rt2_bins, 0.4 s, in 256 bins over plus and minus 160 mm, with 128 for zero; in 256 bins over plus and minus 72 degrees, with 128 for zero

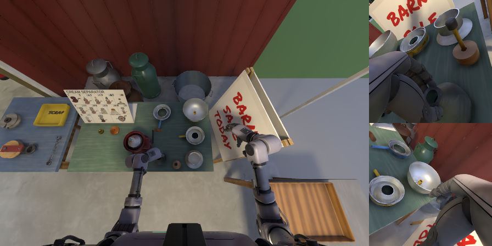R 400 -280 285, 0 0 -100, 87 50 0, 96, tips 15 -12 123, 26 105 124, 5 106 125, -16 106 122, -40 102 103. L 306 185 72, 0 0 -100, -50 87 0, 30, tips 15 -24 124, 23 -70 125, 5 -68 125, -12 -41 59, -27 -38 54. Base. Head 0 69. Camera 216 0 987, 36 0 -93, 0 -100 0

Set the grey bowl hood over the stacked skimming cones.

0 128 128 128 128 128 128 0 128 128 128 128 128 128 128 128 128 128 128 128 128 128 128 130 130 168 128 128 130 214 128 125 127 127 130 128 128 129 128 128 127 126 128 127 126 128 128 128 128 128
